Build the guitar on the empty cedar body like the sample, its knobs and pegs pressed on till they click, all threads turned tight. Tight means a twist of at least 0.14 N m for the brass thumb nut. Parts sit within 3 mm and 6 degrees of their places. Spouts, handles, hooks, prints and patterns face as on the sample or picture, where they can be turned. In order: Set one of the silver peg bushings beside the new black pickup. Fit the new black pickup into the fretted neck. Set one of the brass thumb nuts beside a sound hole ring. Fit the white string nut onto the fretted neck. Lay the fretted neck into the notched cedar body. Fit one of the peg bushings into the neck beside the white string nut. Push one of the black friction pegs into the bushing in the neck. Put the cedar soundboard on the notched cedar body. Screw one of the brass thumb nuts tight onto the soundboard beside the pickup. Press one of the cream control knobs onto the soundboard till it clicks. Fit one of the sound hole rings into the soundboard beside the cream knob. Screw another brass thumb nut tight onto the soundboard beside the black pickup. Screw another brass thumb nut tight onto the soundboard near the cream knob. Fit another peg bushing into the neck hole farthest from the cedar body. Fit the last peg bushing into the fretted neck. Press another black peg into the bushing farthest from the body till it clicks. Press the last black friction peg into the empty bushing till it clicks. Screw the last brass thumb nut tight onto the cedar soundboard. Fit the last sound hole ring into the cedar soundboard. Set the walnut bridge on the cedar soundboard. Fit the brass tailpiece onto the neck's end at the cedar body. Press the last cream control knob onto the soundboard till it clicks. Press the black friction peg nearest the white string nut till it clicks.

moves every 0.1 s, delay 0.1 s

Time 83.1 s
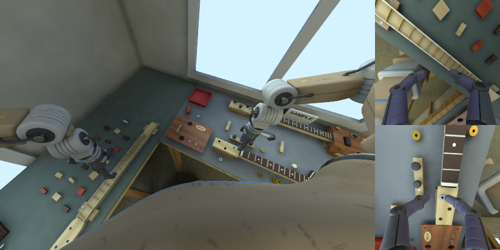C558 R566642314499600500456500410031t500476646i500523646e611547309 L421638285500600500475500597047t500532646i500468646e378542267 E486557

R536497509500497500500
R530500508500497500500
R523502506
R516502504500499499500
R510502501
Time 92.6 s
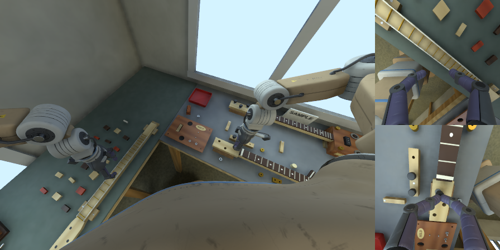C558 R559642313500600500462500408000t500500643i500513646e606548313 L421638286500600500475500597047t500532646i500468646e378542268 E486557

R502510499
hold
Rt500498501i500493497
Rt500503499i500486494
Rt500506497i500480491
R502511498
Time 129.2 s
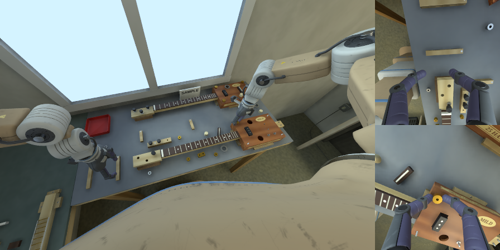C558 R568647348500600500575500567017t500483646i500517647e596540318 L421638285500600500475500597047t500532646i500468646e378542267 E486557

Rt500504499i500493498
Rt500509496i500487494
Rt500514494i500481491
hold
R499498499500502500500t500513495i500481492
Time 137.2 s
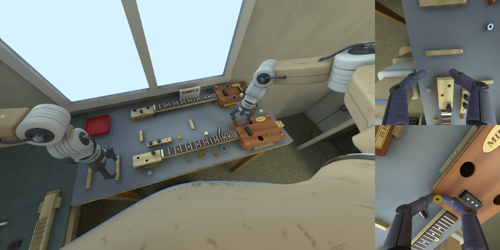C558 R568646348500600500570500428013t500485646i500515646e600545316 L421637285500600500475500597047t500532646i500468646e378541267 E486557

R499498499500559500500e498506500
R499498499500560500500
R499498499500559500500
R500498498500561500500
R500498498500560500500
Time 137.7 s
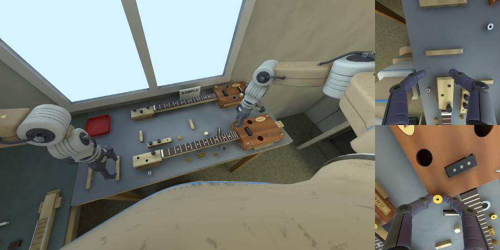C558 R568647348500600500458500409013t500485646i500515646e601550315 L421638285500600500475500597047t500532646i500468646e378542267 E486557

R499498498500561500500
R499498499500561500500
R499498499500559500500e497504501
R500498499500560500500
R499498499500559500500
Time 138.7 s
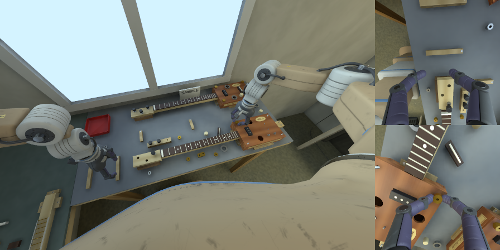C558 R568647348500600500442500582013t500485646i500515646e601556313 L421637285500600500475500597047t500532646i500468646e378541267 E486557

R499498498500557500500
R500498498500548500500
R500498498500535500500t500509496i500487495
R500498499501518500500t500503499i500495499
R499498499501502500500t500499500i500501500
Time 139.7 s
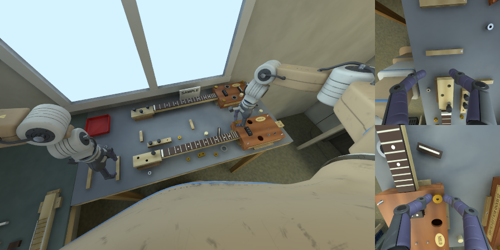C558 R568647348500600500480500598020t500481646i500518646e602555313 L421638285500600500475500597047t500532646i500468646e378542267 E486557

R500498499500439500500i500501500
R500498498500440500500t500499500
R499498498500441500500i500501500e496491504
R500498499500440500500
R500498499500440500500
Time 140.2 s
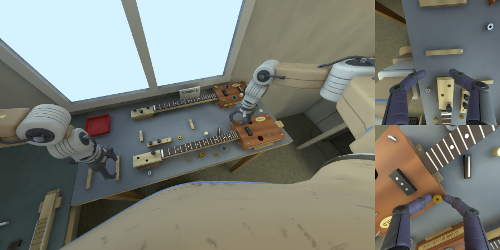C558 R568647348500600500404500527024t500480646i500520646e601552314 L421638285500600500475500597047t500532646i500468646e378542267 E486557

R500498499500439500500
R500498498500440500500
R500499498500439500500e495491504
R499499499500439500500
R499498499500441500500
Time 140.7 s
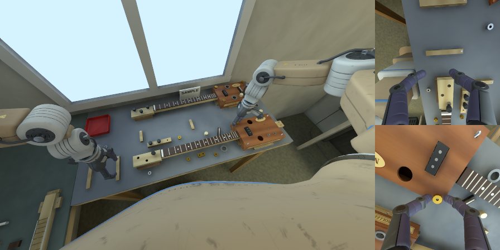C558 R568647348500600500434500425024t500480646i500520646e600548316 L421638285500600500475500597047t500532646i500468646e378542267 E486557

R500498499500440500500
R500498498500439500500
R500498499500440501500e494490504
R500498499500441501500
R500498499501439500500
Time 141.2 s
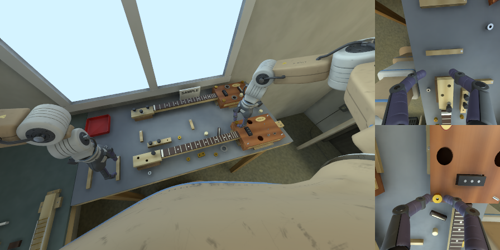C558 R568647348500600499537499407024t500479646i500520646e598543317 L421638285500600500475500597047t500532646i500468646e378542267 E486557

R499499498501440500500e496496502
R500499498500440500500e497502502
R500499498500439500500
R500498499500441500500e499503500
R500498499500441500500
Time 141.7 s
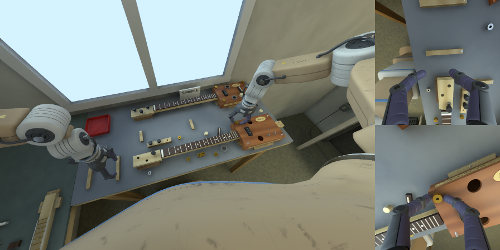C558 R568647348500600500600500492024t500479646i500520646e597541318 L421637285500600500475500597047t500532646i500468646e378542267 E486557

R501499498500443500500t500504500i500496500
R500498499500453500500
R499498499500466500500t500504500i500496500
R499498499500481500500t500504500i500496500
Rt500501500i500499500
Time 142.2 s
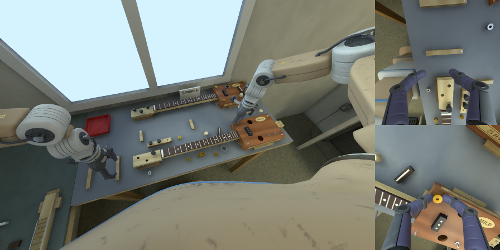C558 R568646348500600500573500569018t500483646i500517647e596539318 L421637285500600500475500597047t500532646i500468646e378542267 E486557

R500498499500499500500t500505498i500492497
Rt500510496i500484494
Rt500512495i500481492
Rt500512495
R500498498500502500500t500513495i500481492
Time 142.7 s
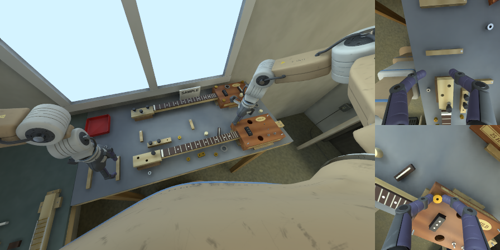C558 R568646348500600500571500570014t500484646i500515646e596539318 L421637285500600500475500597047t500532646i500468646e378542267 E486557

R500498498500512500500
R500498498501526500500
R500498499501541500500
R500499499500554500500
R500498499500559500500
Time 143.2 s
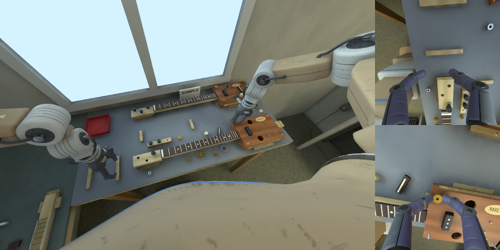C558 R568646348500600500595500531013t500485646i500515646e597541318 L421637285500600500475500597047t500532646i500468646e378542267 E486557

R500498498500560500500
R500499498500561500500e500506499
R500499498500560500500
R499498499500560500500
R500498499500560500500
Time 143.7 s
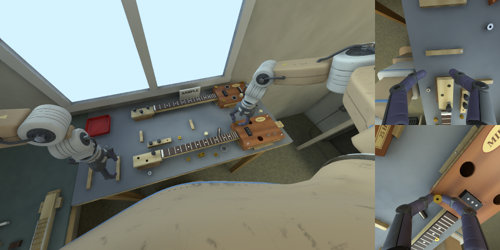C558 R568647348500600500570500429013t500485646i500515646e599545316 L421638285500600500475500597047t500532646i500468646e378542267 E486557

R500499498500560500500
R500498498500560499500
R500498498500560499500
R499499499500560500500
R500498499500560500500
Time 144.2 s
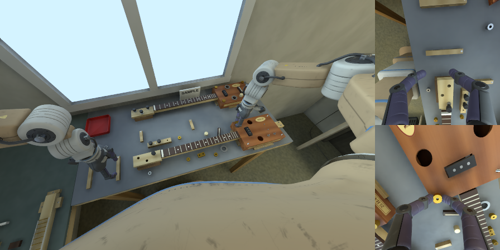C558 R568647348500600500468500405013t500485646i500515646e601550315 L421638285500600500475500597047t500532646i500468646e378542267 E486557

R500498499500560500500
R500498499500561500500e499504500
R500499498500560500500
R499498499500560500500
R499498499500561500500
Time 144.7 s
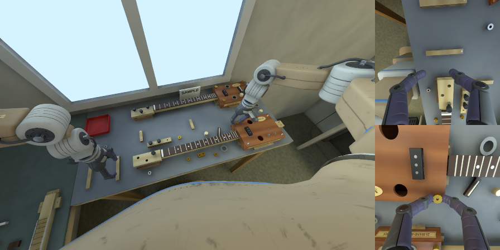C558 R568646348500600500401500486013t500485646i500515646e602553314 L421637285500600500475500597047t500532646i500468646e378542267 E486557

R500499498500561500500
R500499498500561500500e498501501
R499498498500561500500
R499498499500559500500e497499502
R500498499500559500500
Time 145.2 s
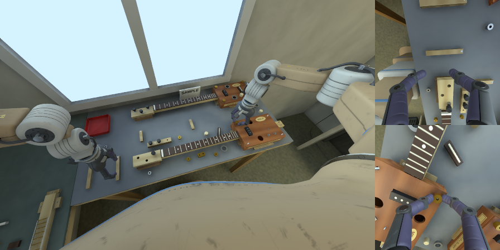C558 R568647348500600500444500583013t500485646i500515646e602556313 L421637285500600500475500597047t500532646i500468646e378542267 E486557

R500498499500558500500
R500498498500549500500
R500499498500535500500t500510496i500487495
R500498498500518500500t500503499i500495499
R499498498500502500500t500499500i500501500e497496503
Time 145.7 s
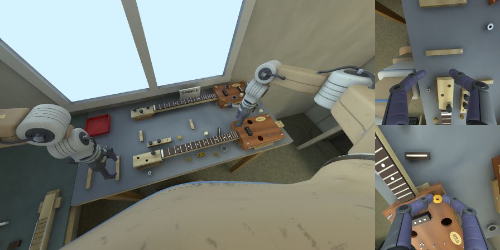C558 R568647348499600500524501597014t500485646i500515646e602558312 L421637285500600500475500597047t500532646i500468646e378542267 E486557

R499499499501488500500t500497500i500503500e497491505
R500499499501476500500t500496500i500503500
R500498498500461500500
R500498498500447500500
R499498499500442500500e495491505
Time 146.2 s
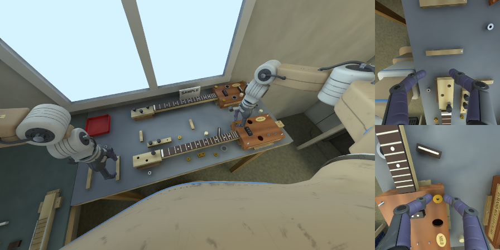C558 R568646348500600500471500596022t500480646i500519647e602554313 L421637285500600500475500597047t500532646i500468646e378542267 E486557

R500498499500440500500t500499500i500501500
R500498499500439500500
R500498498500440500500i500501500
R500498499500440500500i500501500
R500499499500440500500
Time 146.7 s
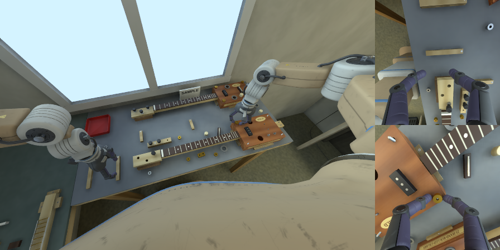C558 R568647348500600499404500528024t500479646i500519647e601551314 L421638285500600500475500597047t500532646i500468646e378542267 E486557

R499499499500440500500
R499498498501440500500
R500498499501440500500
R500498498500441500500
R500498498500440500500e493491506
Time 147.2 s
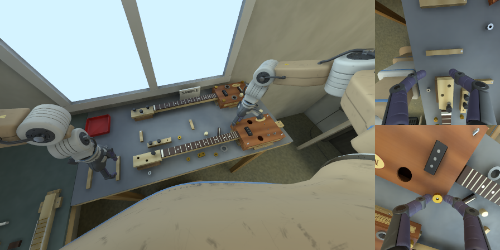C558 R568647348500600500432500427024t500479646i500520647e600548315 L421638285500600500475500597047t500532646i500468646e378542267 E486557

R500499499500440500500
R500498499500440500500
R500498499500440500500
R499499498500441500500
R499498498501440500500
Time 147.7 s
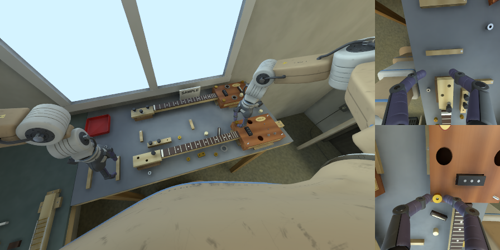C558 R568646348500600500535500406024t500479646i500520647e598543317 L421637285500600500475500597047t500532646i500468646e378542267 E486557

R500498498500440500500e496497502
R500498499500440500500
R500499499500441500500e497500501
R500498499500439500500e499503500
R500499499500440500500
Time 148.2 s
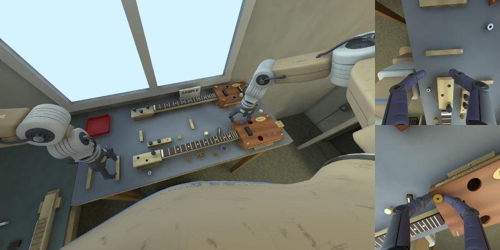C558 R568646348500600500599500489024t500479646i500520647e597541318 L421638285500600500475500597047t500532646i500468646e378542267 E486557

R500499499500442500500t500505500i500495500
R500498499500452500500
R500498498500465500500t500505500i500495500
R500498498500481501500t500501500i500495500
Rt500503499i500495498
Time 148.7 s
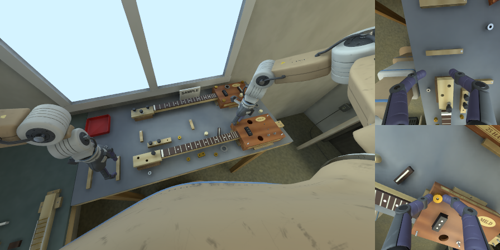C558 R569647348500600500573500568017t500483646i500517647e596539318 L421638285500600500475500597047t500532646i500468646e378542267 E486557

Rt500508497i500487495
R499499499t500512495i500483492
Rt500507497i500490496
Rt500505498i500492497
hold
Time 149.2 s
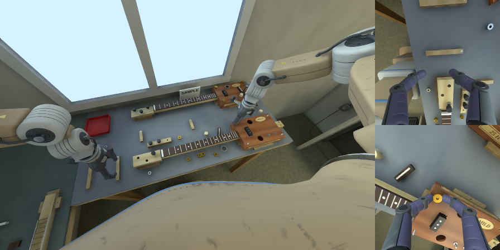C558 R568647348500600500573500569015t500484646i500516646e596539318 L421638285500600500475500597047t500532646i500468646e378542267 E486557

R499498499500502500500t500507497i500490496
R499498499500511500500t500510496i500485494
R499498499501523500500
R500498499501538500500t500511496i500482493
R500498499500549500500t500512495i500481492
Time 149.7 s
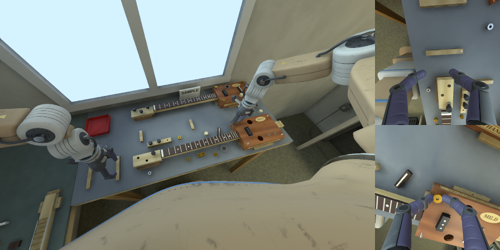C558 R568647348500600500587500549014t500485645i500515646e597540318 L421638285500600500475500597047t500532646i500468646e378542267 E486557

R500498499500554500500t500513494i500479490
R499498499500555500500t500516493i500476489
R499498499500555500500t500518492i500473487
R500498499500554500500t500520490i500470484
R500498498500547500500t500521489i500468482
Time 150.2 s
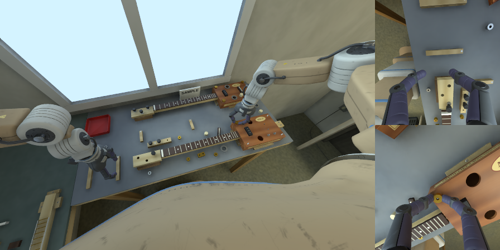C558 R568647348500600500589500454013t500486645i500515646e599544316 L421638285500600500475500597047t500532646i500468646e378542267 E486557

R500498498500536500500
R500498498500531500500
R500498498500531499500
R500498499500531500500
R500498499500530500500
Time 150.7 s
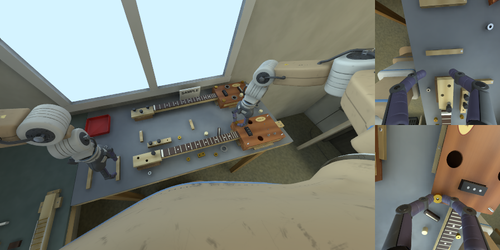C558 R568647348500600500542500409012t500486645i500514646e600548315 L421638285500600500475500597047t500532646i500468646e378542267 E486557

R500498498500531500500
R500498498500531500500
R500498498500531500500
R499498499500531500500e496502502
R499498499500531500500
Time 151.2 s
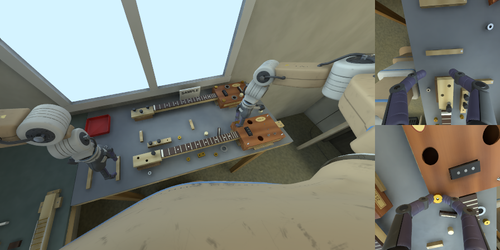C558 R568647348500600500487500401012t500486645i500514646e601550315 L421638285500600500475500597047t500532646i500468646e378542267 E486557

R500498499500531500500
R500498498500531500500
R499498498500531500500
R499498499500531500500
R500498499500531500500
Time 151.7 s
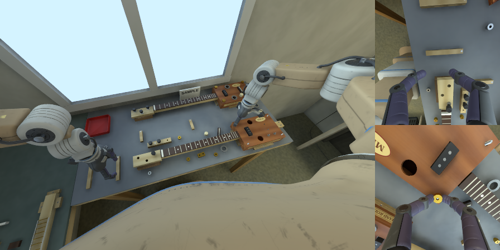C558 R568647348500600500431500428012t500486645i500515646e601552314 L421638285500600500475500597047t500532646i500468646e378542267 E486557

R499498499500531500500
R499498498500531500500
R499498498500531500500
R499498499500531500500
R499498499500530500500
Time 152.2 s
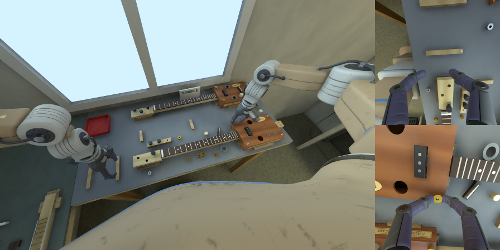C558 R568647348500600499404500471012t500486645i500514646e601554313 L421638285500600500475500597047t500532646i500468646e378542267 E486557

R499498499500531500500e498501501
R499498499500531500500
R499498499500531499500
R499498498500530499500
R499498498501531500500
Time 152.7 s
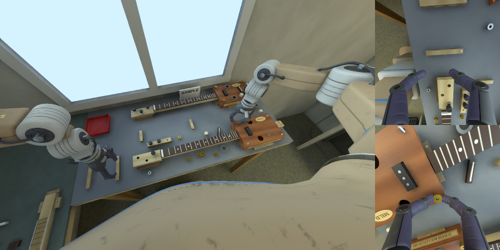C558 R568647348500600499404500527012t500486645i500514646e601555313 L421637285500600500475500597047t500532646i500468646e378542267 E486557

R499498499501531500500e499497501
R499498499500531500500
R499498499500531500500
R499498498500530500500
R499498498500523500500e498499501
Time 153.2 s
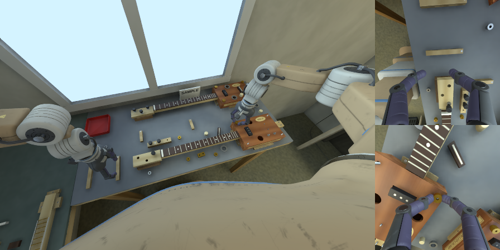C558 R568647348500600500433500574012t500486645i500514646e601556313 L421638285500600500475500597047t500532646i500468646e378542267 E486557

R500498499500493500500
R500498499
hold
hold
hold
R499498499500507500500
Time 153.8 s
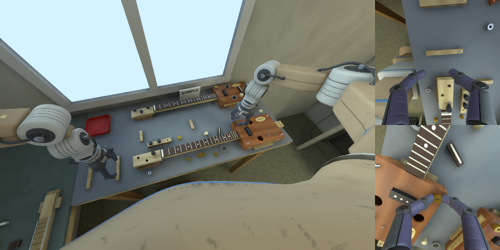C558 R568647348500600500432500574012t500486645i500514646e602555313 L421638285500600500475500597047t500532646i500468646e378542267 E486557

R499498499501513500500
R500498499501514500500
R500498499500511500500
R499498499500507500500
hold
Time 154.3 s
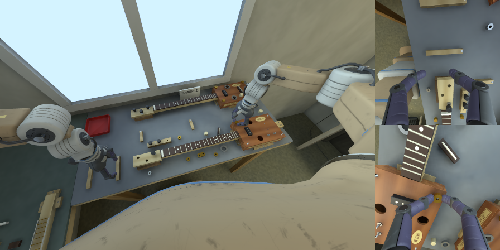C558 R568647348500600500446500584012t500486645i500514646e602556313 L421638285500600500475500597047t500532646i500468646e378542267 E486557

hold
Rt500516493i500475488
Rt500506498i500491497
Rt500499500i500501500
Rt500497500i500503500
Rt500497500i500504500
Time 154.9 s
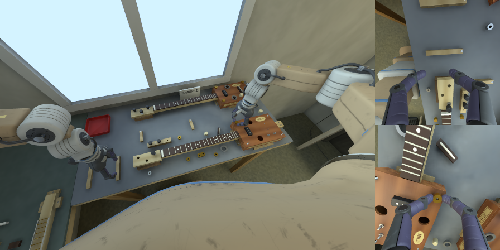C558 R568647348500600500448500586016t500483646i500516646e602556313 L421638285500600500475500597047t500532646i500468646e378542267 E486557

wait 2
Rt500499500
Rt500498500i500501500
Ri500502500
R500497498
R499491498t500499500e499493503
R496486498500498499500t500495500i500505500e497487505
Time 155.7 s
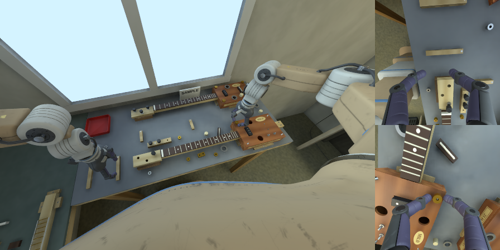C558 R568647348500600500448500586024t500479646i500520646e602556313 L421638285500600500475500597047t500532646i500468646e378542267 E486557

R488482496500488500500e494482508
R479482493500477500500e489482510
R474486491500470500500e485484511
R471491490500466500500
R470495490500465500500
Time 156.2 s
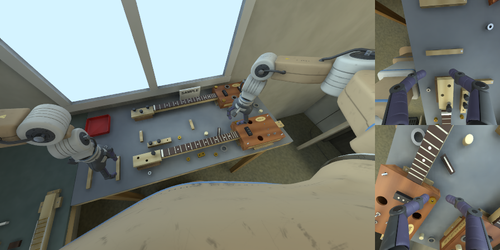C558 R561639346500600501426499567034t500474646i500525646e599548316 L421638285500600500475500597047t500532646i500468646e378542267 E486557

R469497490500463500500
R470498490500464500500
R470498490500464500500
R470499491500465500500
R469501490500464500500e472496508
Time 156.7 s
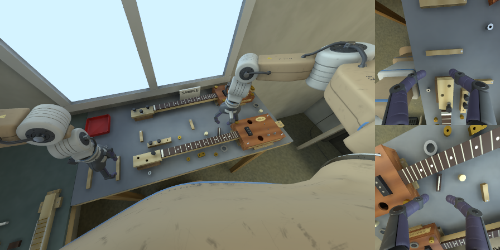C558 R545638342500600501400500508034t500474646i500525646e589546321 L421638285500600500475500597047t500532646i500468646e378542267 E486557

R471504490500465500500
R471506491500464500500
R476511492500466500500
R481515493500468500500
R489516496500474500500
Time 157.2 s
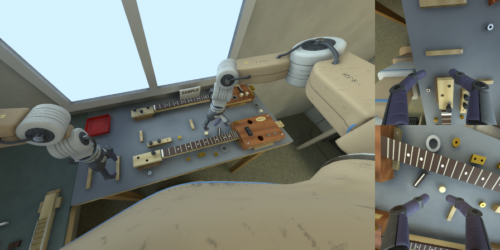C558 R529643337500600500420500440034t500474646i500525646e573547324 L421637285500600500475500597047t500532646i500468646e378542267 E486557

R495513498500482500500
R499510498500490501500
R500505498
hold
hold
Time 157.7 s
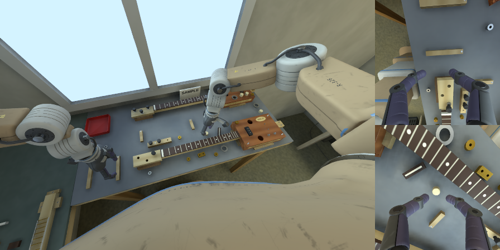C558 R526648336500600500436500423034t500474646i500525646e570550323 L421637285500600500475500597047t500532646i500468646e378542267 E486557

R501499499
hold
hold
hold
hold
R502499499
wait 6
R500504501
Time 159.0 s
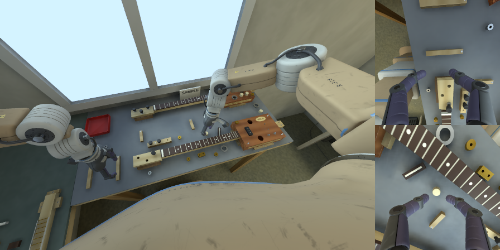C558 R527649336499600500436500424034t500474646i500525646e571550323 L421637285500600500475500597047t500532646i500468646e378542267 E486557

R500511502
R501514501500499499500
R500514500
R500512499501500500500
R501509498t500504500i500496500
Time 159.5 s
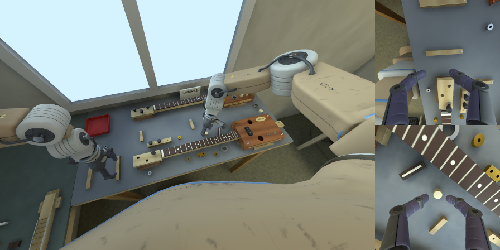C558 R526655337500600500436500423034t500474646i500525646e568554323 L421637285500600500475500597047t500532646i500468646e378542267 E486557

R501506499
R501504499t500504500i500496500
R501502499t500504500i500496500
Rt500504500i500496500
Rt500504500i500496500
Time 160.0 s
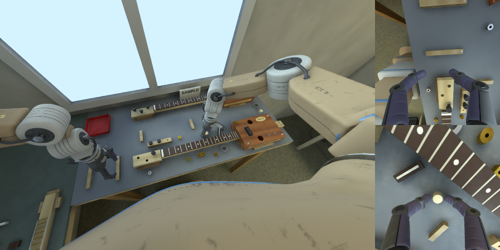C558 R527658337500600500436500423025t500479646i500521646e567556322 L421637285500600500475500597047t500532646i500468646e378542267 E486557

Rt500504500i500496500
Rt500502500i500499500
Rt500504499i500493498
Rt500508497i500486495
Rt500512495i500481492
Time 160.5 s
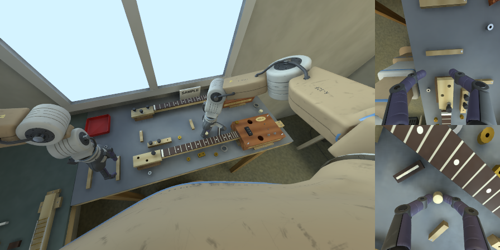C558 R527659337500600500436500423019t500483646i500518647e567556322 L421637285500600500475500597047t500532646i500468646e378542267 E486557

R500497499
R500492499t500513495i500482493
R501485499
R501477499
R501469498
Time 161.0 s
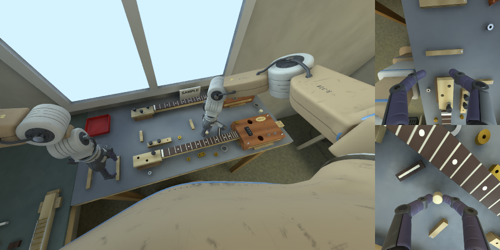C558 R527656338500600501436501423016t500484646i500516646e568554323 L421637285500600500475500597047t500532646i500468646e378542267 E486557

R505461498
R511457498
R523461497
R535466496
R545479495
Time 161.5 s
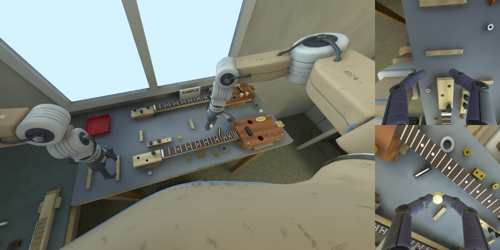C558 R531637337500600501436501423016t500484646i500516646e577543324 L421637285500600500475500597047t500532646i500468646e379542267 E486557

R551490494
R553496494
R552498494
R551499494
R552499493e537496477
